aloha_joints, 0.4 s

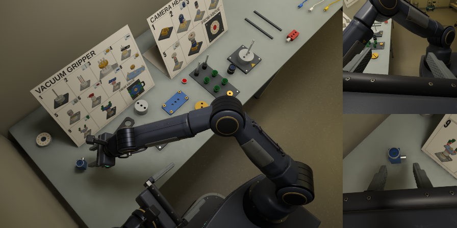R joints -21 64 14 67 141 -25 7, 637 163 82, 46 45 -77, 70 -72 0, 51. L joints -18 -3 -19 117 54 81 62, 310 67 347, -9 -96 -27, -99 13 -11, 110. Torso joints 510. Base. Camera 282 212 1064, 24 -35 -91, -75 -66 6
[-0.321, -0.053, -0.329, 2.035, 0.937, 1.419, 1.089, 1.00, -0.374, 1.120, 0.251, 1.166, 2.455, -0.436, 0.130, 0.46, 0.510, 0.000, 0.000, 0.000]

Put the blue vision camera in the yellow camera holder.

[-0.321, -0.053, -0.329, 2.035, 0.937, 1.419, 1.089, 1.00, -0.382, 1.128, 0.241, 1.165, 2.447, -0.397, 0.146, 0.46, 0.510, 0.000, 0.000, 0.000]
